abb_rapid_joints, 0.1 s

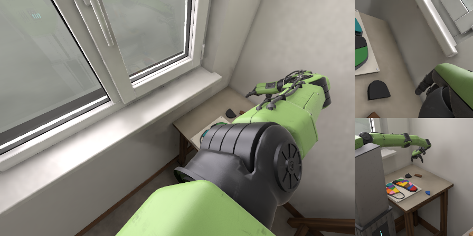R joints -50 73 23 68 47, 121 -754 167, 11 -25 -96, 93 36 1, 57, tips 15 -3 124, 15 96 125, 7 43 74, -10 40 66. Torso joints 817. Base. Head -49 56. Camera 97 -55 761, 37 -43 -82, -75 -66 0
MoveAbsJ [-49.6,73.0,23.2,67.5,46.9], vmax, fine, tool0;
g_MoveTo 57.2;
Set_thumb [14.8,-2.6,124.4];
Set_index [14.9,95.8,125.3];
Set_middle [6.5,43.3,74.0];
Set_ring [-9.9,40.3,65.9];
Set_torso [817.5];
Set_base [0.0,0.0,0.0];
Set_head [-48.7,55.5];

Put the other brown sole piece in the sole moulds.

MoveAbsJ [-49.6,73.4,22.3,68.7,47.4], vmax, fine, tool0;
g_MoveTo 57.1;
Set_thumb [15.0,-3.0,124.4];
Set_index [15.0,95.8,125.3];
Set_middle [6.6,43.4,73.3];
Set_ring [-9.9,40.2,65.4];
Set_torso [789.7];
